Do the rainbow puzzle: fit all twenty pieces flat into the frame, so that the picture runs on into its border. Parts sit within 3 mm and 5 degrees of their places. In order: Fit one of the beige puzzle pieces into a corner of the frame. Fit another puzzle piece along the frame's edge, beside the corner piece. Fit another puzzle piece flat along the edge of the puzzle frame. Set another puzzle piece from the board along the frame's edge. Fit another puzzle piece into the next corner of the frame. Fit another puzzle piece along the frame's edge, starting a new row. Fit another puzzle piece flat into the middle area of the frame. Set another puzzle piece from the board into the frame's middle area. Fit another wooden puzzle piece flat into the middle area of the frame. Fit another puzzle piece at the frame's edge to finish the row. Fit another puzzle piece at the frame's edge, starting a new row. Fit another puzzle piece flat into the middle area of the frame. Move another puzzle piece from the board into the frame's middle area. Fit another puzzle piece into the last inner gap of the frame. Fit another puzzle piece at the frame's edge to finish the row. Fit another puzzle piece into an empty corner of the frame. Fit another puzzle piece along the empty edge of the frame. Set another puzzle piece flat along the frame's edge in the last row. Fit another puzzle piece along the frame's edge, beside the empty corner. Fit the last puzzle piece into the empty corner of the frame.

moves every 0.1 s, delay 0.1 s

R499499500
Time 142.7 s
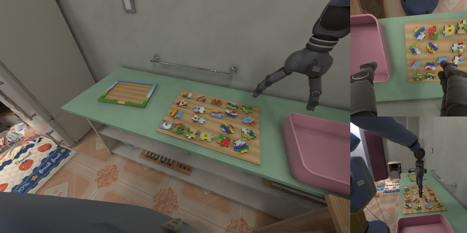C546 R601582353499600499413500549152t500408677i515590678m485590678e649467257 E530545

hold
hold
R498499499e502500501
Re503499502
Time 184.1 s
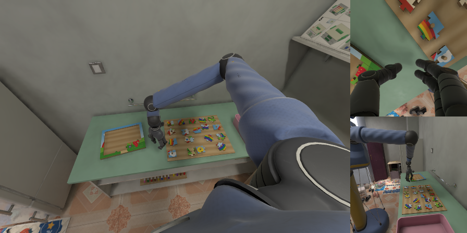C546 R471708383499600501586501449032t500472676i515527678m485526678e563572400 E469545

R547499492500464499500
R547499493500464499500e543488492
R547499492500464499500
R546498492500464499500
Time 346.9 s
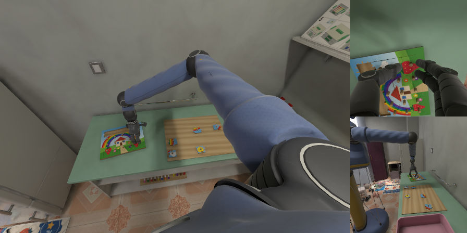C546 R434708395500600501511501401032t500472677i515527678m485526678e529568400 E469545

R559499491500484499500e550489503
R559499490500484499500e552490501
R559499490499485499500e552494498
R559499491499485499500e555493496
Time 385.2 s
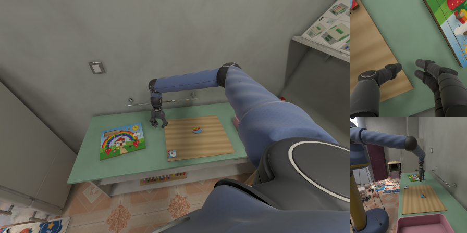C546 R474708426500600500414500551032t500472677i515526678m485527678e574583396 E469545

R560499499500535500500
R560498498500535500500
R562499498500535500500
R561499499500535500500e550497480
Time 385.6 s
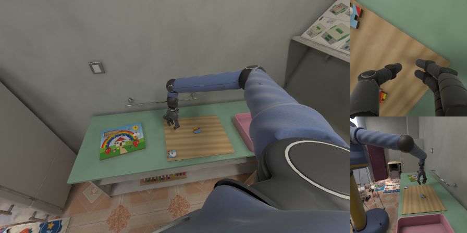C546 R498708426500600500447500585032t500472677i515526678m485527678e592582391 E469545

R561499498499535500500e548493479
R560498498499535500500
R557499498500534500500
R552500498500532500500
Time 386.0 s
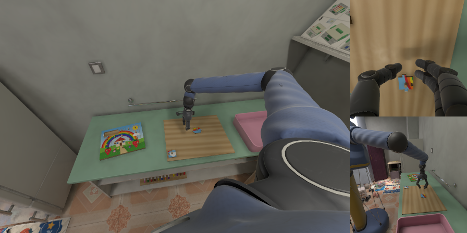C546 R528708426500600499505501600032t500472677i515526678m485527678e619580379 E469545

R543502499500527500500
R533506499500521500500
R520508498500514500500
R508507499500508500500
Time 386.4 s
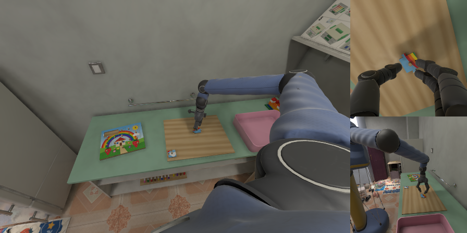C546 R545710426499600499542501591032t500472677i515526678m485527678e628579373 E469545

R502505499500504499500e499508499
hold
hold
hold
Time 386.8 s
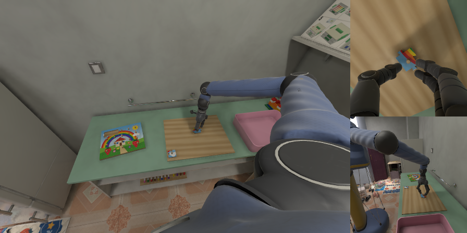C546 R547713426500600499547501588032t500472677i515526678m485527678e628580372 E469545

hold
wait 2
R498498499
R497498499
hold
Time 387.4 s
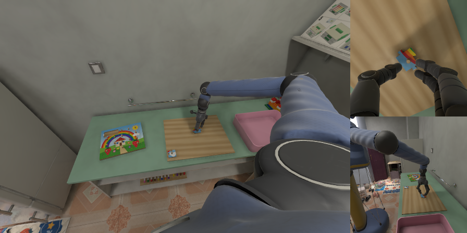C546 R546712426500600499547501588032t500472677i515526678m485527678e628580372 E469545

hold
hold
R499503499t500505500i500495500m500495500
R499507498
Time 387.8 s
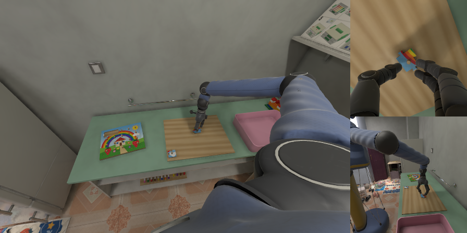C546 R546713426500600499547500588032t500472677i515526678m485527678e628581373 E469545

R499508498t500505500
R499507499t500505500i500495500m500495500
R499505499t500505500i500495500m500495500
R500502499t500505500m500495500
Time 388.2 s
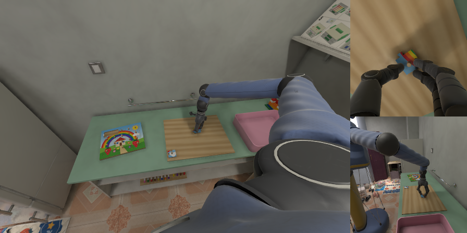C546 R546717426500600499547501588018t500479677i515519678m485520678e626583373 E469545

Rt500505500i500495500m500495500
Rt500505500i500495500m500495500
Rt500505500m500495500
Rt500505500i500495500m500495500
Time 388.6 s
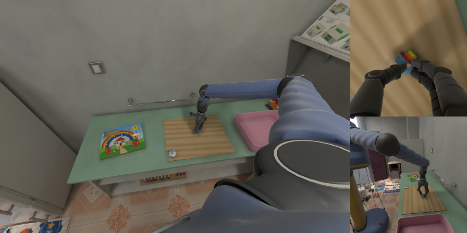C546 R546717426500600499547500588008t500484677i515515678m485515678e626583373 E469545

Rt500502500i500495500m500495500
Rt500499500i500500499m500495500
Rt500502499i500498499m500498500
Rt500506498i500496499m500498499
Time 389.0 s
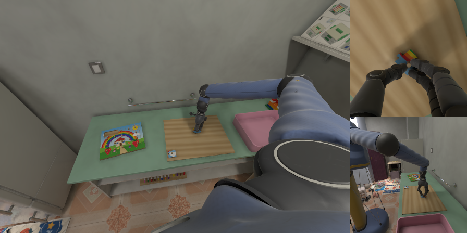C546 R546717426500600499547500588004t500485677i515514678m485509678e626583373 E469545

Rt500510496i500493498m500497498
Rt500511496i500491497m500495497
Ri500490496
hold
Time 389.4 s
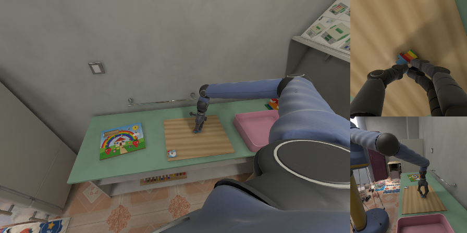C546 R546717426500600499547500588000t500489676i515514679m485505676e626583373 E469545

Ri500489496
hold
hold
R500499498
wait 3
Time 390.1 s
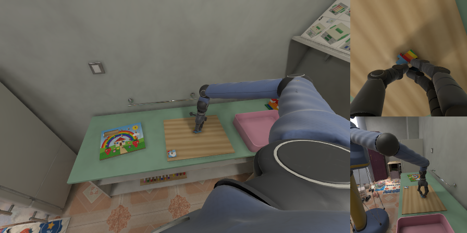C546 R546717426500600500547500588000t500489676i515514679m485505675e627583373 E469545

R500490499
R497481499500498500500
R484476499500493500500
R468477498500488500500
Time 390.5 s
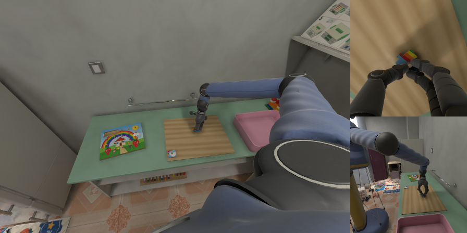C546 R545714426500600500546500589000t500489676i515514679m485505675e627581373 E469545

R452485498500480500500
R442493499500474500500
R438497498500471499500
R439498498500469499500e451508524
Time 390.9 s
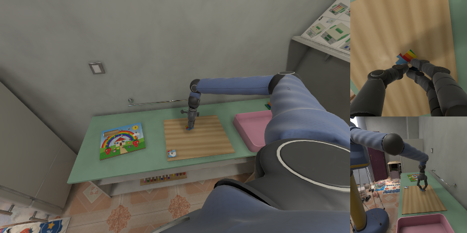C546 R526708426499600500518501598000t500489676i515514679m485505675e616583380 E469545

R439498498500468500500e450504523
R438498498500468500500
R439498497500468500500
R438497498501468500500
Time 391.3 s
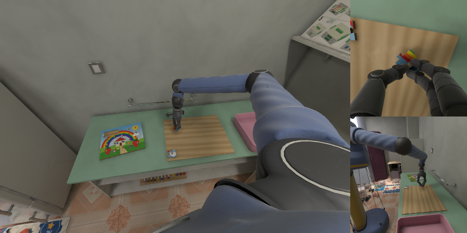C546 R500708425500600499470501596000t500489676i515514679m485505675e594586389 E469545

R438498498501468500500e443502515
R439499497500468500500e442500513
R439497498500468500500e441500510
R439498498501468500500e441500507
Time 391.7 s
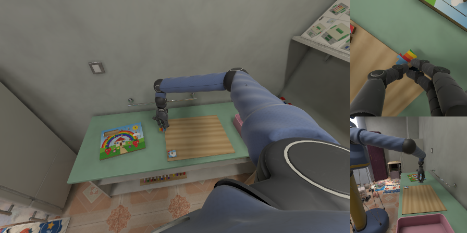C546 R469708424501600499424501565000t500489676i515514679m485505675e563587397 E469545

R438497498501468500500e441498504
R440498497500468500500e438497502
R439497498501468500500
R439498498501468501500t500507497i500488495
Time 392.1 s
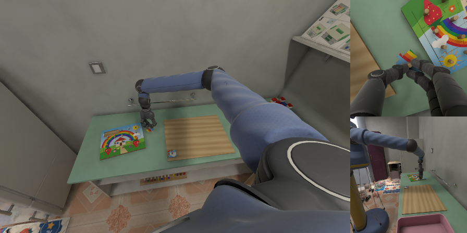C546 R446708424501600499404501527000t500489676i515514679m485505675e543586398 E469545

R438498498501468501500
R439498497501468500500
R439498497501468500500e429492485
R439498497501468500500
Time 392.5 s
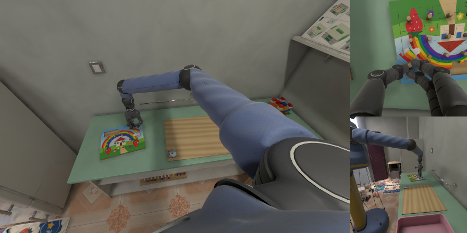C546 R419708423501600499402501478000t500489676i515514679m485505675e515583394 E469545

R440497498501468500500
R442498498501469500500
R448498498501472501500
R455500497501474501500
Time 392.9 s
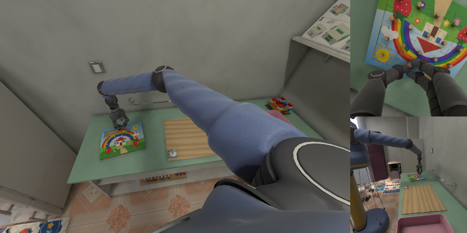C546 R392707423501600499424501435000t500489676i515514679m485505675e484580383 E469545

R464503498501478500500
R472506498501483500500
R483507498501488500500
R494507498501494500500
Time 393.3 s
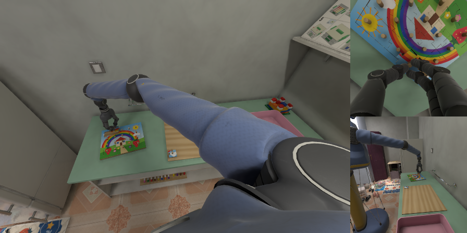C546 R376709423501600499450500413000t500489676i515514679m485505675e461583367 E469545

R500504498501498501500
hold
R502499498501500500500
hold
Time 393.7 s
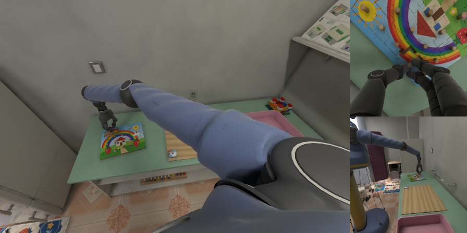C546 R373711423500600500456500410000t500489676i515514679m485505675e458585364 E469545

hold
hold
R505502496500502500500
R507506495500503500500
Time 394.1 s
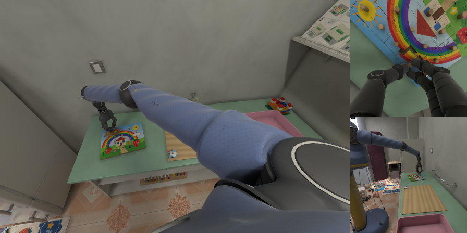C546 R373712423501600501456501410000t500489676i515514679m485505675e457585364 E469545

R507508495500503500500
R505507496
R503505496
R502503497
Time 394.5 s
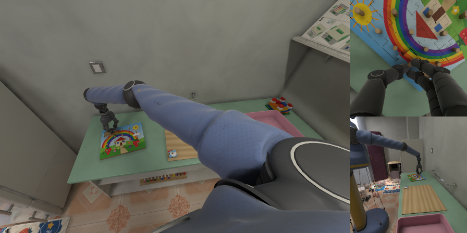C546 R375716422501600500452501412000t500489676i515514679m485505675e460587365 E469545

R501503497
R501503497
R502504497
R502503498
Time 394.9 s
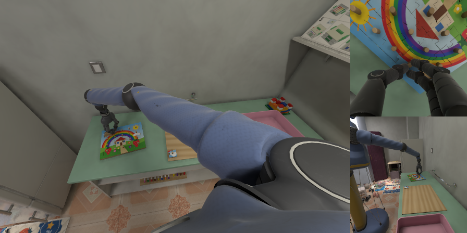C546 R375718422501600500452501412000t500489676i515514679m485505675e458589363 E469545

hold
hold
Rt500505498i500491497
Rt500502499i500497499
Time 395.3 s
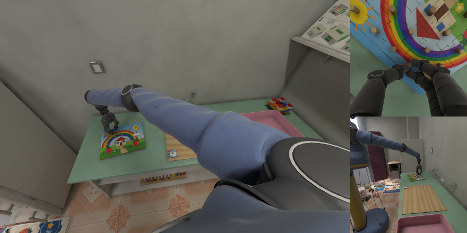C546 R375718422501600500452500412000t500489676i515513678m485505675e458590363 E469545

Rt500499500i500501500m500501500
Rt500498500i500502500m500503500
R502500498t500497500i500503500m500504500
Rt500495500i500504500m500505500
Rt500485500i500513500m500515502
Rt500481500i500517500m500517502
Rt500481500i500518500m500515502
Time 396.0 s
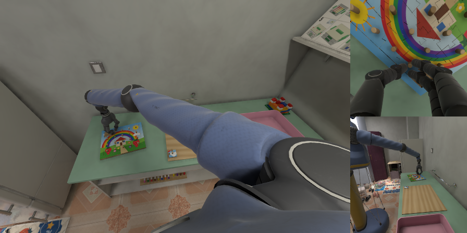C546 R375719422501600500452500412014t500480676i515520677m485514676e458590363 E469545

Rt500486500i500514500
Rm500504501
Rt500501501i500500501m500503501
R502497498t500503501
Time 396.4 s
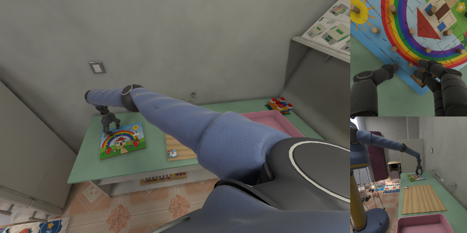C546 R375719422501600500452500412043t500464676i515534677m485524677e458590363 E469545

R502490498
R504482497500499500500t500505500i500496500
R512478494500495500500t500505500i500495500
R519477490500490500500e534485529
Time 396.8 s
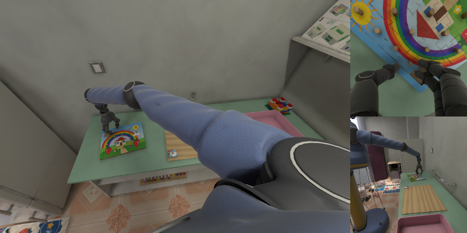C546 R377714422500600500454501411037t500468677i515531678m485526678e466584371 E469545

R526480489500485500500t500503500i500498500m500498500
R534489485499478500500t500501500i500498500m500501500
R540495481499473500500
R543498480499469500500m500501500
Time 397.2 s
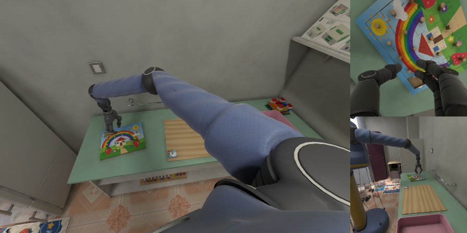C546 R387708418500600501474501403032t500472677i515528678m485526678e481578382 E469545

R544499480499466499500
R544499480499464499500
R545499480500464499500e540489515
R545499480499465499500e538490513
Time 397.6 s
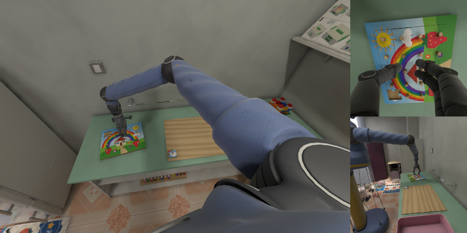C546 R406708409500600501524501403032t500472677i515526678m485527678e501571392 E469545

R545500479499465499500e535487511
R544499480499465500500e534482509
R544498480499465500500e532485508
R544498481500465499500e531485506
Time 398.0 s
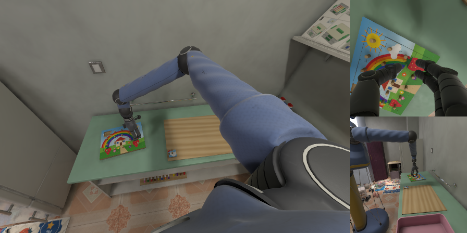C546 R426708401499600501571501429032t500472677i515526678m485527678e518564398 E469545

R545500479500465499500
R544498481499466500500e538496505
R546500480499465499500e541504503
R545499481500465499500e540502502
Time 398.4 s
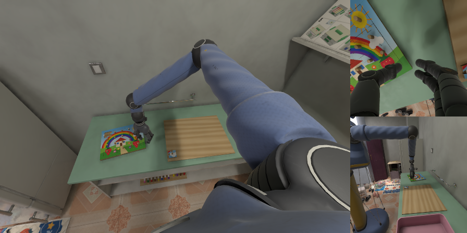C546 R448707392499600501598501482032t500472677i515526678m485527678e539557402 E469545

R543497481500465499500e541506500
R544501479499465499500
R544499480500465499500e546506498
R545500480500465499500e545508496
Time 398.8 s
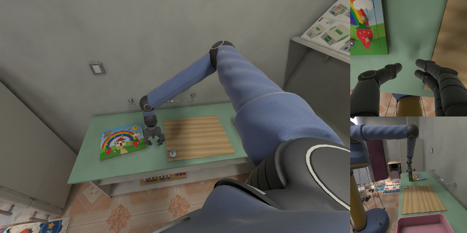C546 R465709384499600500596501529032t500472677i515526678m485527678e553560401 E469545

R545500480500466499500e541502495
R543499481500468500500e546506492
R541502481499472499500e546512491
R533506485499477499500
